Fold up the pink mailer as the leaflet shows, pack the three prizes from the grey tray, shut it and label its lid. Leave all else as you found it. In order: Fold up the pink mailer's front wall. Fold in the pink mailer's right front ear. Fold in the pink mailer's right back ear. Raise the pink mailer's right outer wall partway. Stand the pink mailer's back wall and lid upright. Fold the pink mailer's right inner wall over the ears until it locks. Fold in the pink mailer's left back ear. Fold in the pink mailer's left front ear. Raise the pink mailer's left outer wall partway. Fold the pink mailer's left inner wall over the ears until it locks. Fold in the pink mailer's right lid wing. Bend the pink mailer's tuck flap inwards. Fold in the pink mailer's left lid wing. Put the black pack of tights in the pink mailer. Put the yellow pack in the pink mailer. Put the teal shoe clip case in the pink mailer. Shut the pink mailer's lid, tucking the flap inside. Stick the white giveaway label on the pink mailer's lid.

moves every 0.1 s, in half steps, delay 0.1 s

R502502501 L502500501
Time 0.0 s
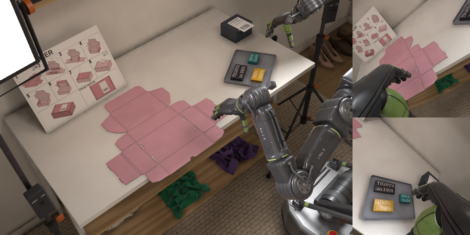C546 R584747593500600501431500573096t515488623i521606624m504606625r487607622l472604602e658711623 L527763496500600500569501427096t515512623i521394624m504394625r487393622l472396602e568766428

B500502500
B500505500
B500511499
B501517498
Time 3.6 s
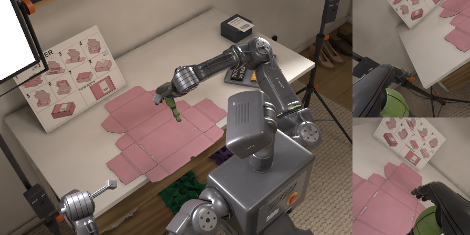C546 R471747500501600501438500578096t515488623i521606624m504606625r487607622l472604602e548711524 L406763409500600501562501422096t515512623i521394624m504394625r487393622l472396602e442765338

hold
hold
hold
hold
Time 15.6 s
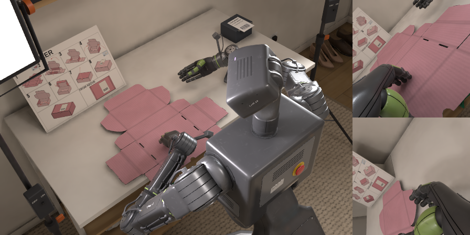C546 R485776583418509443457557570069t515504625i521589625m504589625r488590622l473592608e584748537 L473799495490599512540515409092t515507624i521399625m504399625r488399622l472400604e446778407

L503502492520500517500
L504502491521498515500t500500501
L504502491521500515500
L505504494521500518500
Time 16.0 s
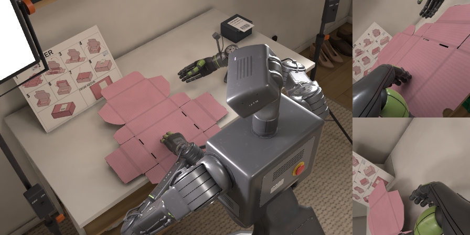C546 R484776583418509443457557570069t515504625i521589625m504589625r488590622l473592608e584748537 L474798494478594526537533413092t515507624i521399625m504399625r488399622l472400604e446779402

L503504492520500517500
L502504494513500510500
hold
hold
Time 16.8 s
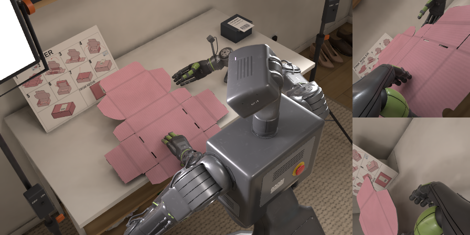C546 R477777578421506439453557567069t515504625i521589625m504589625r488590622l473592608e580750536 L474798494470588536533545417092t515506625i521399625m504399625r488399622l472400604e448781398

R439504452493484510500 L495506504489498492500t500501499
R443504456493484510500i500499500r500498500l500498501 L492506507479500482500e487488528
R465502474498490506500t500505500i500496500m500499500 L492508507474500478500e483484532
R488500493503496502500t500504500i500495500m500495500r500496500l500495501 L492508507474500478500
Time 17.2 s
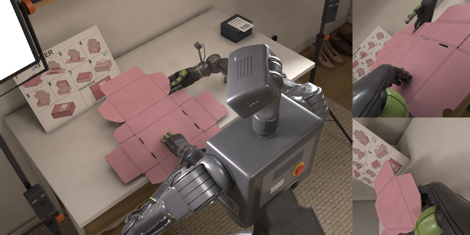C546 R464777568428498430442557558069t515504625i521589625m504589625r488589622l473591609e567753533 L474799494479594526537533413093t515507624i521399625m504399625r488399622l472400604e447780401

R497498500505500504500t500501500i500498501m500499500r500495500l500495500 L492512507471500479500
R496498502506500505500t500507500i500495501m500499500r500495500l500496500 L494516505469500477500
R498498503508500503500t501519499i500489500m500497500 L494520505469500477500m500500501
R498496503506500502500t501522497i500486499m500495499 L495522504471500479500
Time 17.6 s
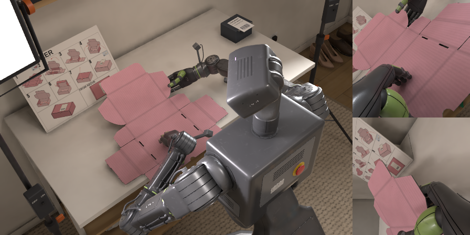C546 R464777568429499430440553560060t515511625i520586626m504587625r488583622l473585609e564753533 L473799496494600507541509409093t515508624i521399625m504400624r488399622l472400604e445777408

R498498503505500504500t502526495i500484498m500493499 L497520500481500486500t500499501
R496498502505498504500t501512497i500491499m500497499
R497498500505498504500t499486502i501501500m500495500r500495500l499496500 Lm500499502
R499498502506500505500t498483504i501502501m500496501l500495500 Lm500498502
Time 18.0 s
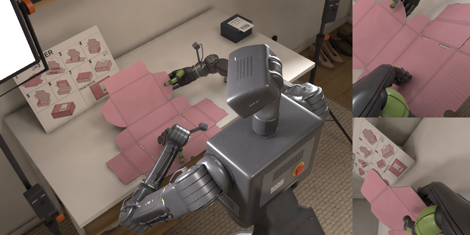C546 R463776569429500429439549562026t517536621i520574625m504580624r488583622l473585609e563752533 L473799496501600499541499409092t515508624i521399625m504401624r488399622l472400604e445776412

R499500502508500503500m500496501r500495500l500496500 Lm500498503
R498496499508500503500t500498500i501499500m500501500r500494500l500494500
R512480484518498509500t500506499i500497499m500501500 Lm501497502
R529464467529496514500t500499500i501496500m500498500r500499500l500498500e584512508 L502520494491500496500
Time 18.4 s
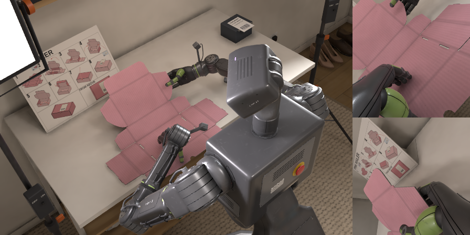C546 R463775569429503429437543564042t515520624i521578626m504577625r488575622l472577609e563753532 L473799496501600500541500409092t515507625i521399625m504401625r488399622l472400604e445776412

R542458454535496516500i501495500 Lm501496502
R545462449538498516500i501494500r500501500
R546470445540498517500t500499500i500494499 Lm501496502
R547478443538498519500i499494499
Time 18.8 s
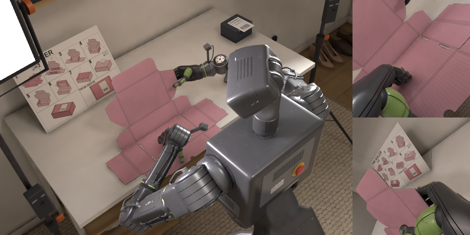C546 R472767558430514430432517571041t515519624i522576626m504575625r488575622l472576609e582755533 L473799496501600500541499409092t515507625i521399625m504400626r488399622l472400604e445776412

R550486440535498516500 L501522496
R553494435535500513500i499495499
R554504433530500510500e579502471
R554512433524500505500e574496470 Lm501496501
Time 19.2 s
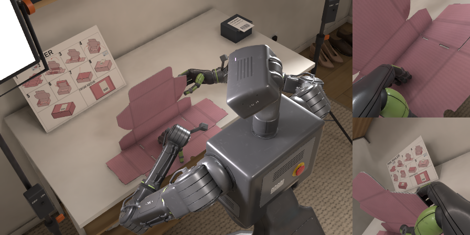C546 R483765545428525435431489572039t515520624i521574625m504575625r488575622l472576609e600759528 L473799496501600500541499409092t515507625i521399625m504400626r488399622l472400604e444776412

R552522434523500502500i500497500e568502466
R546528442520500503500e556508465 Lm501495501
R506508492502500501500i501501500
R457482551481498498500i500503500r500498499 Lm501496501
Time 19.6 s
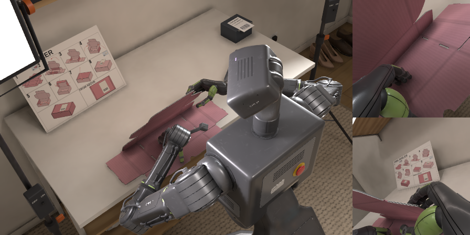C546 R493770532427533440432477570038t515520624i521570625m504575625r488576622l472577609e615759521 L473799496500600500541499409092t515507625i521399625m504400626r488399622l472400604e445776412

R430478580469496495500
R428490584466496492500t500495500i500507500m500504500r500503500l500505500
R437502578463498490500t500490500i500513500m500510500r500510500l500509500
R452512571459500485500i500513500 Lm501496500
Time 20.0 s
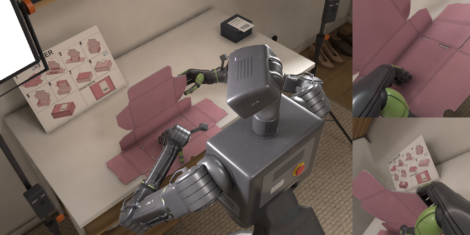C546 R480765549430522432430495571045t515517624i521577625m504577625r488577621l472580609e600759528 L473799496501600500541499409092t515507625i521399625m504400625r488399622l472400604e445776412

R489516572466502485500i500510500r500506500l500505500
R530516577478502489500i500502500e481478516 L500518497492502494500i500501500m500498500
R559514581489502494500i500497500e496480512 L497494500492510494500t500499500m500499501
R571512575498500496500i500496500e504482508 L491468506492520497500
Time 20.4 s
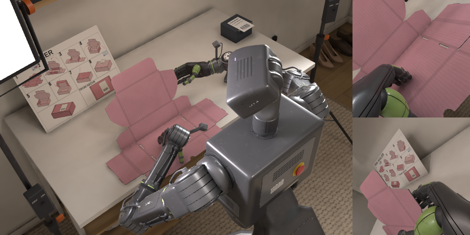C546 R483767568431513429431518570061t515510624i521588625m504584625r488585621l472587609e588754533 L472798496502600498538497408092t515507625i521400625m504399625r488399622l472400604e444775412

R573510526523496492500i500497500e543484502 L480468517497536498500m500501501
R573508469550492487500e588480493 L475486521501550498500m500501500
R573506442559488484500e606470484 L472498521503556500500m500501500
R572504439562488484500 L471502523503556500500
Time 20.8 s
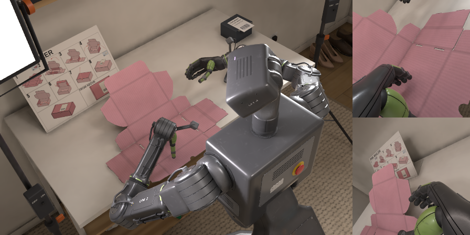C546 R497770568435534432429506570060t515509624i521585625m504585625r488585621l472587609e597751533 L468794500501600497511496401091t515506625i521400625m504400626r488399622l472400604e438770412

R570508442562486484500 L469504525503556500500
R569506444561486485500 L469502525503556500500
R562506444561484488500 L471502523503556500500
R553510442560480492500 L471504523503556500500
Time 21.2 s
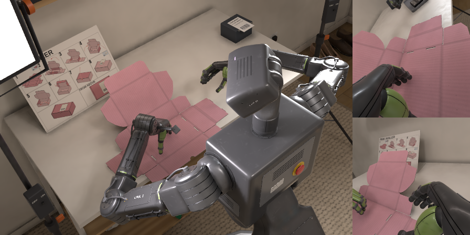C546 R513773556447569451422484561060t515509624i521585625m504585625r488585621l472587609e619742528 L461794505500600497469498405091t515506625i521400625m504400626r488399622l472400604e433763413

R539512444558474498500 L471504523503556500500
R527514447555470503500 L473504523504556498500t500497500i500503500m500503500r500503500
R518514449552468507500 L479514519503544500500t500495501i500504501m500501500l500503502
R513514450554466508500 L484524511503530500500t500498500i500502500m500503500l500499499
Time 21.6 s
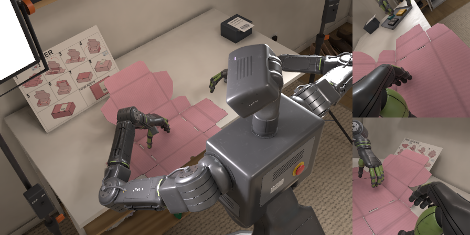C546 R521776545454586476413463532060t515509624i521585625m504585625r488585621l472587609e631733522 L455795511501600500433500425087t515504625i521402625m504401625r488401622l472400604e432758420

R509512452554466508500e516486489 L492530504502516501500t500494501i500504501r500501500l500502501
R507510450554466508500e516486489 L497528500t500501500i500499500l501500500
R505508449554464508500e512488491 L501520498t500496500i500502500m500501500l500502501
R503506450554464508500 Lt500502499i500498499m499499500
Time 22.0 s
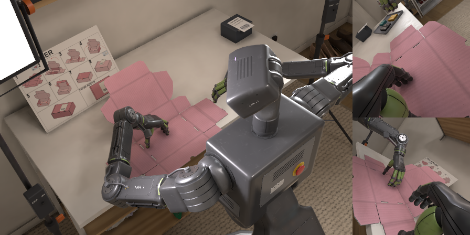C546 R523778535452588500413452491060t515509624i521585625m504585625r488585621l472587609e635730519 L453799513500600501426501433082t515501625i521404626m505404625r488402621l472401605e433758424

R499506447553466509500 Lt500501500i500499500m499499501
R497512440550468507500 Lt500494501i500502501m499501501
R490530436535478503500 Lt500495501i500503501m500500501
R482548437516490502500 Lt500496500i500502500
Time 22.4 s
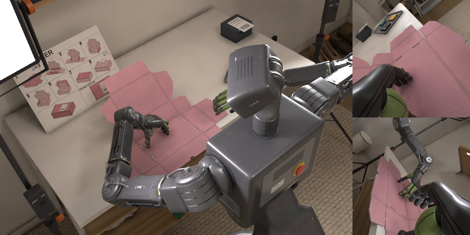C546 R523780524445581520422458453060t515509624i521585625m504585625r488585621l472587609e637728517 L454799513500600501426501433082t515502625i521405626m504405625r488402621l472402606e433758424

R478556436504494501500 L496518495497500500500t500495500
R480550443502496501500
R485540454 Lt500497501
R487536460 Lt500498501i500499500m499500501
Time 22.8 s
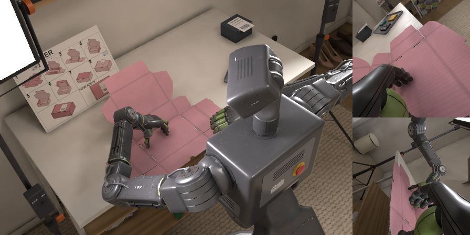C546 R519790511443579521425459448060t515509624i521585625m504585625r488585621l472587609e634736518 L453799513500600501426501433082t515501625i521406626m505404625r488402621l472402606e433758424

R490530470 Lt500499500
R495516486
hold
hold
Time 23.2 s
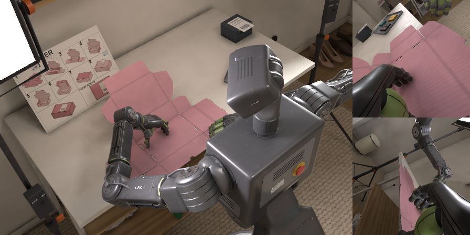C546 R517795506443579521425459448060t515509624i521585625m504585625r488585621l472587609e633745515 L453799513500600501426501433082t515502624i521405626m504404625r488402621l472402606e433758424

Lt500499500
R500504500
Lt500500501
Rt513506501i501508500m500503501
Rt540526496i502525495m500514501r499509500l499502499
Rt553550480i504541486m500539497r498527498l497508497 Lt500500499m500499500
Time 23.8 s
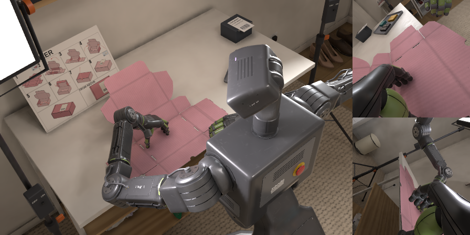C546 R517795506443579521425459448060t518511625i521587625m504585626r488585621l472587609e633745515 L453799513500600501426501433082t515502625i521405626m504405625r488402621l472402606e433758424

Rt540568462i504543478m500556483r496545487l492523488
Rt501570454i504532478m500545481r496545479l490529481
Rt485546468i502516486r497529481l492525480 L499518494
Rt487521484i501507493m500507494r499512490
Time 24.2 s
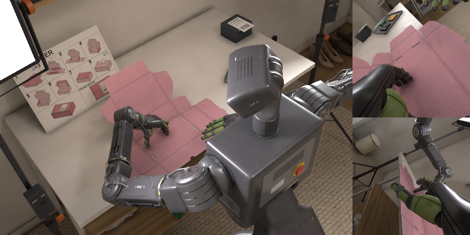C546 R517795506443579521425459448043t573581590i526636604m504641613r484630610l465609598e633745515 L453799513500600501426501433083t515502624i521405626m505404624r488402621l472402606e433758424

Rt495504498i501499501m500495503l498506494
Rt498494508i502489510m500453519r501483512l500495505
Rt490486515i502477519m501406498r504429518l505462519
Rt481481516i501473518m501406458r507400482l514424503
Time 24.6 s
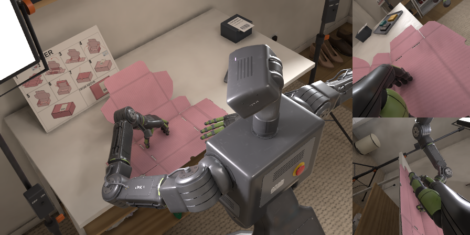C546 R517795506443579521425459448020t558600578i527638602m504633618r483638604l460621587e633745515 L453799513500600501426501433083t515502624i521405626m504404624r488402621l472402606e433758424

Rt479486508m501445442r506421447l515425466
Rt484489506i500490505r503467447l505457452
Rt492496502i500496502m500499488l505491468
Rt498497502m500500494r500500493l504501489
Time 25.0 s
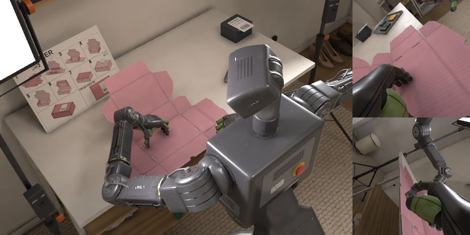C546 R517795506443579521425459448000t535581593i529612620m505539571r490536569l475536567e633745515 L453799513500600501426501433083t515502624i521405626m504404624r488402621l472402606e433758424

R498504499m500501495r500501495l502501496
R494530498t500498500r500502496 L498524496i500499500
R487560498r500500498 L498528496
R483572500r500501499 L499530494
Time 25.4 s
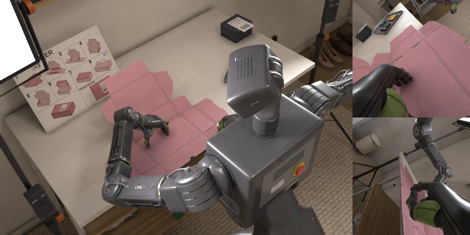C546 R517797506443579521425459448000t533579595i528610621m505540564r490537560l478537555e632746515 L453799513500600502426501433083t515502624i521405626m505405624r488402621l472402606e433758424

R480570503
R475548514e460508530
R471520523e460494537
R480494517498500499500e487504508
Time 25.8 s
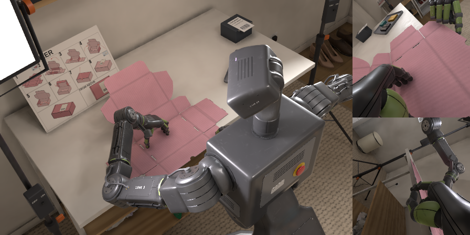C546 R512811507443579521425459448000t533578595i528610621m505540563r490538559l478538554e623751521 L453799513500600502426501433083t515503624i520405626m504405624r488402621l472402606e433758424

R489476512497504498500e513520475
R496468505498506496500e522522467
R499466504496508495500e520518470
R495458506485516494500e515528466 Lt500499501
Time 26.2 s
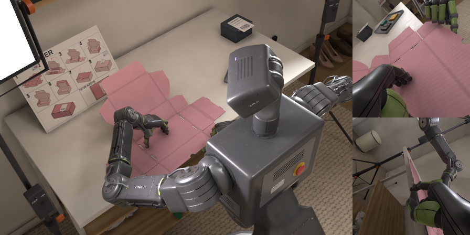C546 R510807509444580521423460450000t533578595i530609621m505540564r490538559l478538554e625754517 L453799513500600502426501432084t515504624i520404626m503405624r488402621l472402606e433758424

R492452511476526489500
R487456518468530489500i497502499
R482466521463528490500
R475476524461524489500i496503499
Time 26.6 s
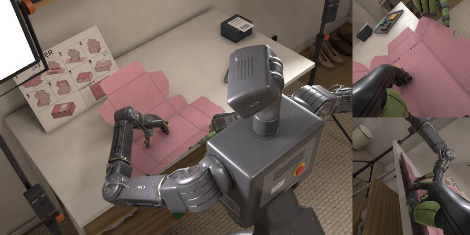C546 R509798510453587516414459468000t533578595i533608622m505540564r490538559l478538554e626760511 L453799513500600502426501432084t514503624i520403626m503405624r488402621l472402606e433758425

R470482530462522487500i495502500 Lt501498500i501501500
R463486540473516480500i494502500 Lt501497500
R459488549487508470500i494502500
R457496548496504462500i493502500
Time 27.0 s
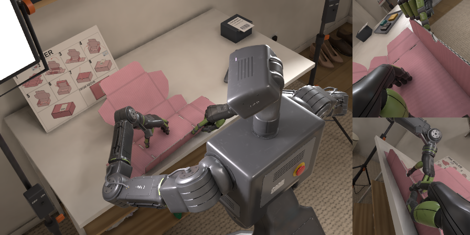C546 R504793515465593499407465491000t533578595i532609621m505540564r490538559l478538554e618765514 L453799513500600502426501432085t514504624i520403626m504404624r488402621l472402606e434758425

R461506543501502458500i493501500 Lt501498501
R475514527501502471500i494500500
R492522511i495499500
R500528503i496500500
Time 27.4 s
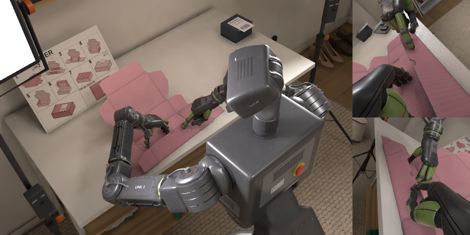C546 R498793523488599499401488492000t533578595i528612621m505540564r490538559l478538554e599766523 L453799513500600502426501432085t515504624i521403626m504404624r488402621l472402606e433758425

R502532501i496498501
Ri497496502
Ri497494502
R499522502i498492503
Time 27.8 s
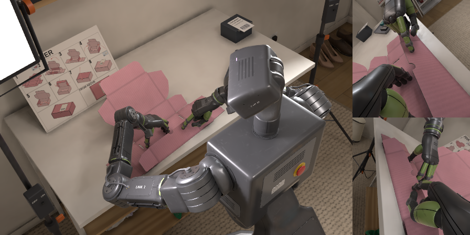C546 R498795523486599499401486492000t533578595i527615619m505540564r490538559l478538554e601767521 L454799513499600502426501432085t514504624i521404626m503404624r488402621l472402606e434758425

hold
Ri497493503
Ri496493503
Ri495493502
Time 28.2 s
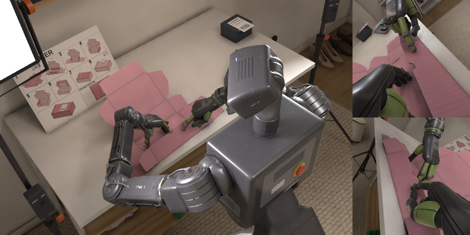C546 R498796523486599498401486492000t533578595i530612620m505540564r490538559l478538554e601767521 L454799513500600502426501432085t514504624i521403626m503404624r488402621l472402606e434758425

hold
Ri495494502
hold
Ri494494502
hold
Ri494494502
hold
hold
hold
Ri494493503
Ri493493503
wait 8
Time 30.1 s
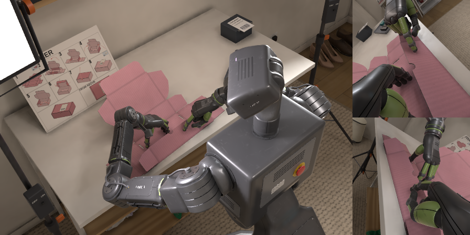C546 R498796523486599498401486492000t533578595i529610622m505540564r490538559l478538554e601767521 L454799513499600502426501432085t514503625i521403626m503404624r488402621l472402606e434758425

hold
hold
Ri493494502
hold
hold
hold
Ri494493501
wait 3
Ri494494502
hold
hold
Ri494494503
hold
Ri494493503
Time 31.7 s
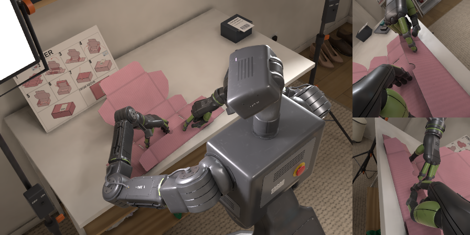C546 R498796523486599498401486492000t533578595i529610621m505540564r490538559l478538554e600767521 L454799513499600502426501432085t514503625i521403626m503404624r488402621l472402606e434758425

Ri494492503
hold
hold
hold
hold
hold
hold
hold
hold
Ri494493502
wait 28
R501514506
R502496504502502494500
R507478500501502498500
R516482489499504514500
